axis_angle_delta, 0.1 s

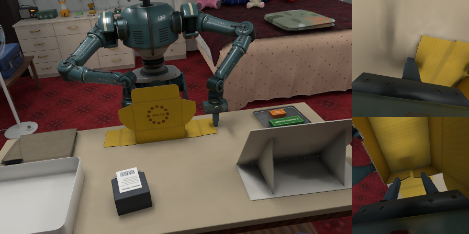R 422 -131 879, 1 -1 -100, 100 -3 1, 54. L 436 252 812, 0 1 -100, -2 -100 -1, 0. Base. Camera 1644 -45 1593, -86 8 -51, 13 99 -8

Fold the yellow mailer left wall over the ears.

right position: 0.1 -0.2 -1.3; rotation: 0.01 1.00 -0.04 1.0; gripper: 5.6
left position: 0.2 -0.5 0.5; rotation: -0.98 0.09 -0.15 0.3
